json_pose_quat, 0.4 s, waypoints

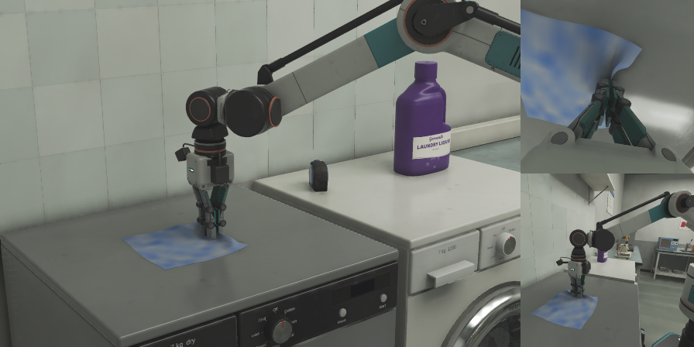R 825 -254 19, 1 1 -100, -73 -68 -2, 2. Camera 479 1189 552, 16 -95 -27, -99 -16 -1
{"arm": {"position": [0.825, -0.254, 0.019], "rotation": [0.006, -0.917, 0.399, -0.004], "gripper": 0.002}}

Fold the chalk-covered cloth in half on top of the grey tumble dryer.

{"arm": {"position": [0.825, -0.252, 0.014], "rotation": [0.005, -0.917, 0.399, -0.004], "gripper": 0.005}}
